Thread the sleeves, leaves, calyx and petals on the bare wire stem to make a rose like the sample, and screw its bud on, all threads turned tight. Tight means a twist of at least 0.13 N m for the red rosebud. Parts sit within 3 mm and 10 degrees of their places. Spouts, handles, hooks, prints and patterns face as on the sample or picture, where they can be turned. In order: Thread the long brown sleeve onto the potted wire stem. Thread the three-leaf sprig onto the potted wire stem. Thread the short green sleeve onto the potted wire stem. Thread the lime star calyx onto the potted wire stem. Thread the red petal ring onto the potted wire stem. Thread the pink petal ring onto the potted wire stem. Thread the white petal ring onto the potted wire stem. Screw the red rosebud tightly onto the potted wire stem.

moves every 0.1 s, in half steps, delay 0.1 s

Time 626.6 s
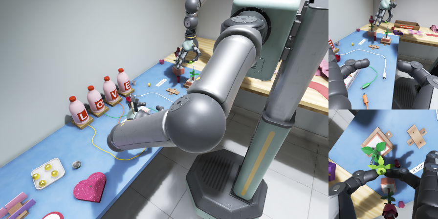C541 R533635516503600501404503473014t500481630i523585643m500512631r477583643e577530563 L480624403539514591592501461047t500533629i523404635m500469631r477397629e511556309

Rr500497501
hold
hold
R512502499
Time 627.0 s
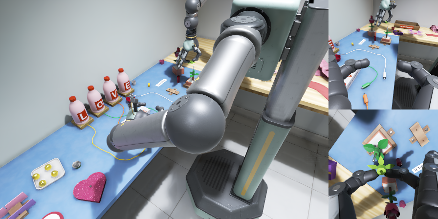C541 R534635518503600501404503473014t500481630i523584643m500512631r477578645e578530563 L480624403539514591592501461047t500533629i523404635m500469631r477397629e511556309

R519504495
R523504494
R521504493
R514504497
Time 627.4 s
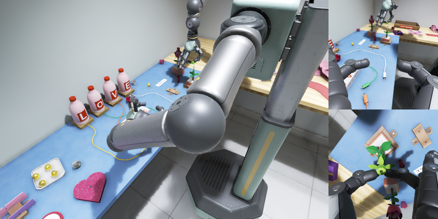C541 R536636517503600501404503473014t500481630i523584643m500512631r477578645e579531564 L480624403539514591592501461047t500533629i523404635m500469631r477397629e511556309

R506504499
R502504501
R502504501
R502504501
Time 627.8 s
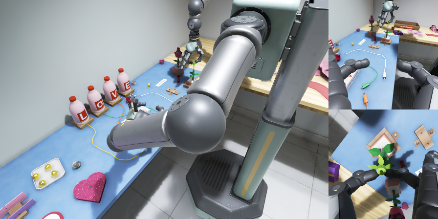C541 R538637516503600501404503473014t500481630i523584643m500512631r477578645e580532564 L480624403539514591592501461047t500533629i523404635m500469631r477397629e511556309

R502504500
R502510500
R502518500
R502532501
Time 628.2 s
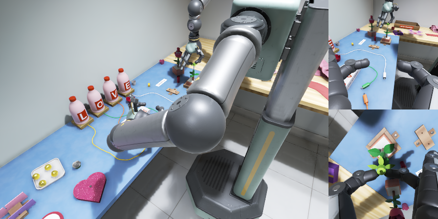C541 R538639516503600501404503473014t500481630i523584643m500512631r477578645e579533564 L480624403539514591592501461047t500533629i523404635m500469631r477397629e511556309

R502540501e487520499
R502534501
R502520500
R504510499
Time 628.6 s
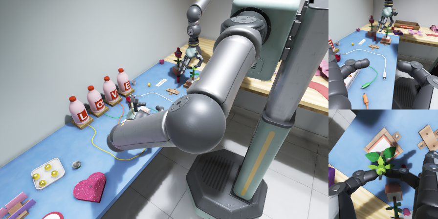C541 R538646516503600501404504473014t500481630i523584643m500512631r477578645e577537564 L480624403539514591592500461047t500533629i523404635m500469631r477397629e511556309

hold
hold
R502500501
Ri500505497m500492496
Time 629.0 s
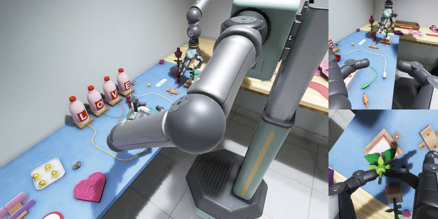C541 R538647516503600501404503473014t500481630i523584643m500512631r477578645e576538564 L480624403539514591592501461047t500533629i523404635m500469631r477397629e511556309

Rt500503498m500496497r500506497
Rt500497499i500510493m500505499r500517491
R502500501500498500500t500493501i500513490m500512500r500520488
R502496501t500492501m500513500r500516489
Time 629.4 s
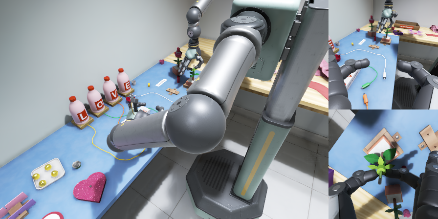C541 R538647516503600501404503473014t500481629i523587642m500512631r477580644e576538564 L480624403539514591592501461047t500533629i523404635m500469631r477397629e511556309

R502482500500500500500t500493500r500511491
R502464500500502500500t500497499i500507494m500504500
R504442501
R504428501
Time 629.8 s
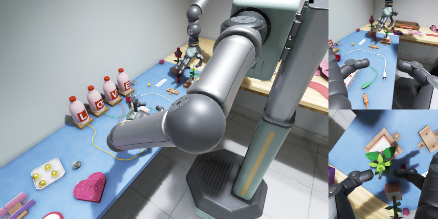C541 R538644516503600501404504472033t500474629i523594637m500525630r477601630e577536564 L480624403539514591592501461047t500533629i523404635m500469631r477397629e511556309

R502438501e516460496
R502458500e507470494
R502478500
hold
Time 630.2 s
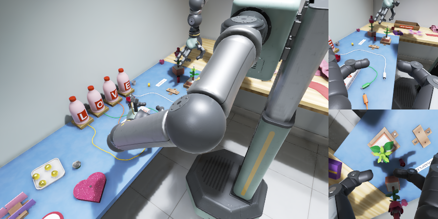C541 R538632516503600501404503473034t500473629i523594636m500525630r477602629e581528564 L480624403539514591592501461047t500533629i523404635m500469631r477397629e511556309

hold
hold
Rt500500501i500506495
Rt500495507m500505506
Rt500482515m500521515
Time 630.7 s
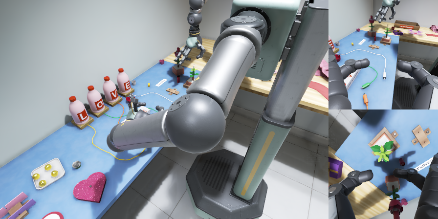C541 R538630516503600501404504473034t500473629i523595636m500525630r477602629e582527564 L480624403539514591592501461047t500533629i523404635m500469631r477397629e511556309

Rt500464517m500538517
Rt500458511i500504497m500542510
Rt500470504
Rt500480498i500504496m500514498
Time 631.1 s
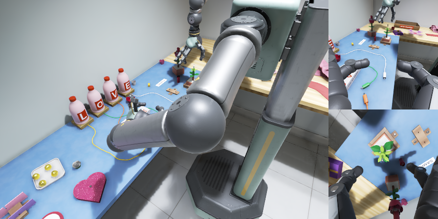C541 R538630516503600501404504473098t500444647i523598634m500560648r477602629e581527564 L480624403539514591592501461047t500533629i523404635m500469631r477397629e511556309

Ri500504497
hold
R502496501t500500499m500499500
R500484500498502500500t500505500m500495500
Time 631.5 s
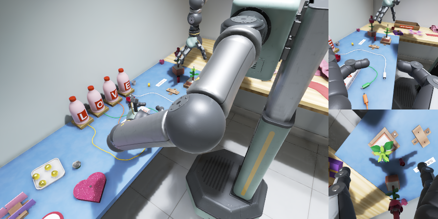C541 R538630516503600501404504473126t500425645i523602630m500573646r477602629e581527564 L480624403539514591592501461047t500533629i523404635m500469631r477397629e511556309

R493474498494508500500t500508500m500491500
R472478488485518498500t500510500m500490500
R445488479476530496500t500510500m500489500
R425502472468540496500t500509500m500489500
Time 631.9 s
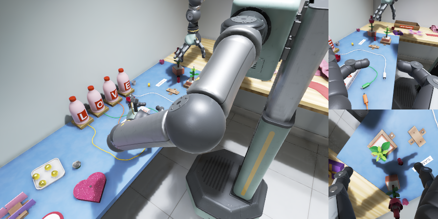C541 R535626515504600496402503479114t500433646i523602629m500565647r477602629e583526564 L480624403539514591592501461047t500533629i523404635m500469631r477397629e511556309

R414514468463548499500t500507500m500489500
R411520467460552504500t500506499m500489500e492554508
R416524468461554508500t500506499m500489500e503560514
R420526469462554512500t500507499m500489500e512568516
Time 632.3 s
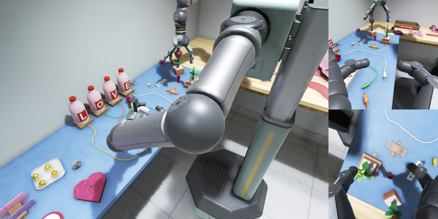C541 R516629507499595469401503512093t500442646i523602629m500552647r477602629e579535565 L480624403539514591592500461047t500533629i523404635m500469631r477397629e511556309

R420530469465558515500t500508500m500495500
R419532467471560518500t500509500m500496500
R419534465476560518500t500509500m500498500
R417536463480562519500t500499500
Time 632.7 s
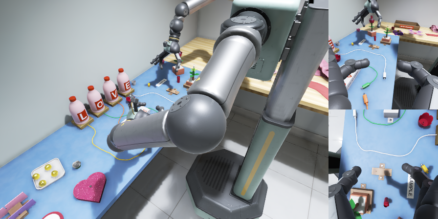C541 R498635500474584452414502551076t500449645i523602629m500543647r477602629e581550567 L480624403539514591592501461047t500533629i523404635m500469631r477397629e511556308

R417538463485564520500t500501500i500498502m500492499r500498502
R423536464490558517500t500498500i500501500m500499500r500501500e481604474
R430532468495550512500t500503500e486632460
R431532470498550509500t500505499e483644440
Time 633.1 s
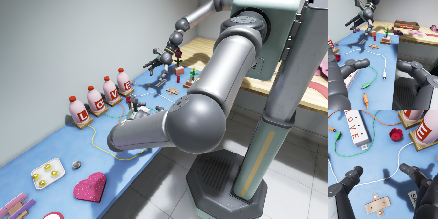C541 R479643492444573461444501583069t500451645i523602630m500538646r477602630e578569564 L480624403539514591592501461047t500533629i523404635m500469631r477397629e511556308

R424538470500556508500t500505500e469640417
R417544467501558504500t500504500e454620400
R415546466502556501500i500499500m500495499r500500499e446600384
R417548465502554500500t500502500i500501499m500501500r500502498e448584375
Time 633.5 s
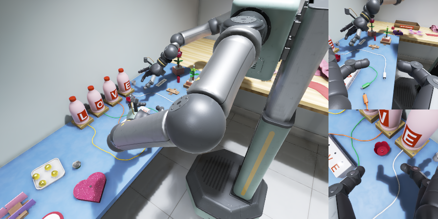C541 R461652486431570485480501598067t500456645i523602630m500541647r477601630e571597548 L480624403539514591592501461047t500533629i523404635m500469631r477397629e511556309

R425552472501550498500m500501500e450566374
R437548479501542498500e455544388
R458538488502528500500i500503497e469524417
R478522495502516501500e481510451
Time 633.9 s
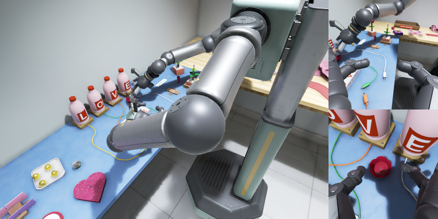C541 R444663480431572510515501599066t500457645i523601631m500540647r477601631e561611522 L480624403539514591592500461047t500533629i523404635m500469631r477397629e511556308

R494508501502508501500
Ri500503497
hold
hold
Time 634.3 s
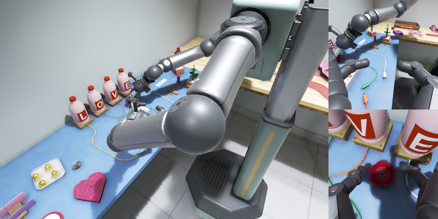C541 R441667480432572516523500597066t500457645i523600631m500541647r477601631e559613516 L480624403539514591592501461047t500533629i523404635m500469631r477397629e511556309

hold
R507504494
R510512489e505510486
R508518492e506514484
R506518499e505510486
